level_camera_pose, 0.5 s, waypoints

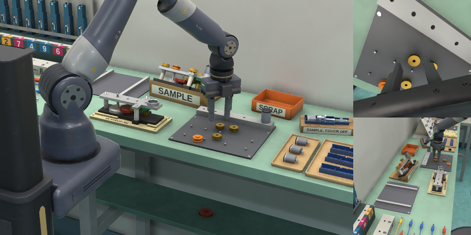R 138 737 1599, 0 100 0, 93 0 37, 41. Base. Camera 782, 1 42 91, 100 -1 0
R534684650500600500593500537041 B500500500

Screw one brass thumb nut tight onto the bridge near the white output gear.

R536686649500600500592500540041
